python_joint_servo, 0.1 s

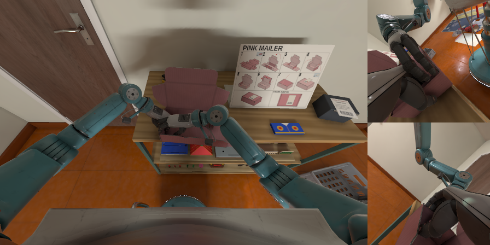R joints 32 13 -38 101 67 -61 -47, 428 65 829, 7 44 -89, 8 89 45, 51, tips 15 14 124, 21 80 125, 4 82 126. L joints 51 28 -50 91 76 -77 -53, 470 94 790, 1 3 -100, 10 99 3, 8, tips 14 -33 123, 21 -56 125, 3 -56 124. Torso joints 257. Base. Head 0 56. Camera 158 0 1300, 56 0 -83, 0 -100 0
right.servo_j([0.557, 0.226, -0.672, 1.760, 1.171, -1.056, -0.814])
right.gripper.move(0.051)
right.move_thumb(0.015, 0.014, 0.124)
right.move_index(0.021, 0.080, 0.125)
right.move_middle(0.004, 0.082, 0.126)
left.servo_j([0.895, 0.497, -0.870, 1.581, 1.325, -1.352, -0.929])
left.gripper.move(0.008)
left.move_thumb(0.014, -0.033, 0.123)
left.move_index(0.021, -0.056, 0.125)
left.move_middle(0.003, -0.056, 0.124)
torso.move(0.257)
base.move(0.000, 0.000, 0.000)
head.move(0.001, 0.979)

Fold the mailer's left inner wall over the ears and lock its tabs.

right.servo_j([0.566, 0.222, -0.688, 1.740, 1.136, -1.072, -0.795])
right.gripper.move(0.036)
right.move_thumb(0.015, 0.015, 0.124)
right.move_index(0.021, 0.076, 0.125)
right.move_middle(0.003, 0.070, 0.125)
left.servo_j([0.900, 0.493, -0.869, 1.576, 1.329, -1.355, -0.929])
left.gripper.move(0.016)
left.move_thumb(0.014, -0.027, 0.123)
left.move_index(0.021, -0.063, 0.125)
left.move_middle(0.003, -0.063, 0.124)
head.move(0.002, 0.977)
